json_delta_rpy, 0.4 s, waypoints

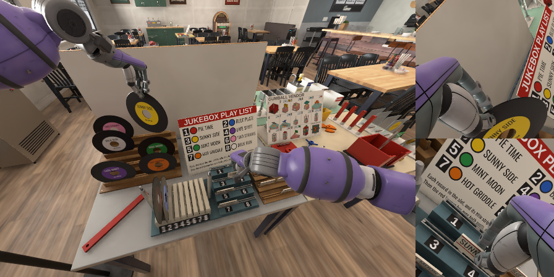R 482 -77 158, 6 -9 -99, 90 43 1, 0, tips 15 39 124, 21 53 125, 4 51 125, -13 48 121. L 564 273 438, 3 -1 -100, -94 33 -3, 0, tips 16 -39 124, 22 -52 125, 4 -51 124, -13 -48 122. Base. Head 6 42. Camera 142 9 640, 73 8 -67, 11 -99 0

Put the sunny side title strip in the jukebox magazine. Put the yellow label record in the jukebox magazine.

{"right": {"position": {"x": 3.7, "y": 57.7, "z": -26.7}, "rotation": {"roll": -1.9, "pitch": -1.2, "yaw": 2.0}, "thumb": {"thumb_x": 0.6, "thumb_y": 13.7, "thumb_z": -4.9}, "index": {"index_x": -0.6, "index_y": -7.9, "index_z": -3.1}, "middle": {"middle_x": 0.0, "middle_y": -1.0, "middle_z": -1.0}, "ring": {"ring_x": 0.5, "ring_y": -1.8, "ring_z": -0.8}}, "left": {"position": {"x": -104.7, "y": -53.7, "z": -11.3}, "rotation": {"roll": -0.9, "pitch": -0.5, "yaw": -29.9}, "thumb": {"thumb_x": 0.1, "thumb_y": -12.9, "thumb_z": -4.9}, "index": {"index_x": -1.1, "index_y": 8.9, "index_z": -3.8}, "middle": {"middle_x": 0.3, "middle_y": 2.0, "middle_z": -0.9}, "ring": {"ring_x": 0.4, "ring_y": 1.9, "ring_z": -0.9}}, "base": {"forward": -0.1, "left": 0.1, "turn_left": 0.0}, "head": {"pan": -0.1, "tilt": -0.1}}
